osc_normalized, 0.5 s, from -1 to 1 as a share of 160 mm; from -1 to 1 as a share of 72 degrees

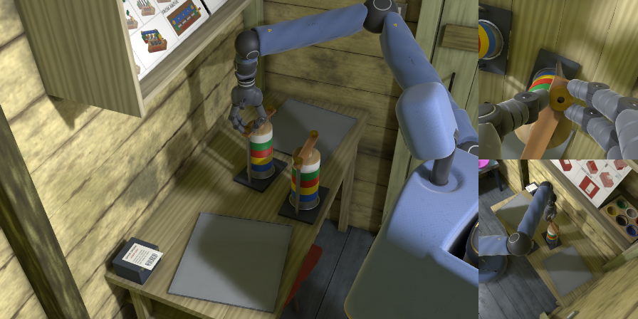R 814 -132 291, 1 0 -100, 88 48 1, 17, tips 0 -20 177, 15 20 178, -15 18 178. Base. Camera -272 932 1432, 56 -52 -65, -71 -70 -5

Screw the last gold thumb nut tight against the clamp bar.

[-0.003, 0.009, -0.004, 0.004, 0.004, -0.479, 0.75, 0.000, -0.070, 0.021, 0.000, 0.058, 0.017, 0.000, 0.052, 0.016, 0.000, 0.000, 0.000]
